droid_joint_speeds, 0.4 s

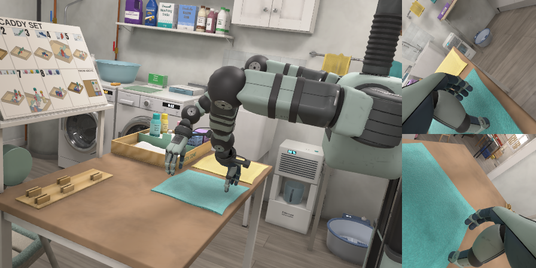R joints 103 11 2 63 -37 -33 -67, 577 -154 47, -1 -4 -100, 19 98 -4, 53, tips 12 7 105, 20 72 105, 5 72 105, -8 34 55. L joints 96 3 56 95 18 -9 -97, 375 -122 44, -1 -3 -100, 20 98 -3, 53, tips 12 -7 105, 18 -72 105, 3 -72 105, -11 -73 102. Torso joints 750. Base. Camera 242 942 480, 23 -94 -25, -96 -26 12

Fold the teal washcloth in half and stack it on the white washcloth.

[-0.15, 0.03, 0.05, -0.10, -0.03, 0.05, -0.03, 0.31, 0.000, -0.003, 0.000, 0.000, 0.003, 0.000, 0.000, 0.003, 0.000, 0.000, 0.000, 0.000, -0.07, -0.08, -0.07, -0.09, 0.00, 0.02, -0.03, 0.32, 0.000, 0.000, 0.000, 0.000, 0.000, 0.000, 0.000, -0.003, 0.000, 0.000, 0.000, 0.000, 0.000, 0.000, 0.000, 0.000]
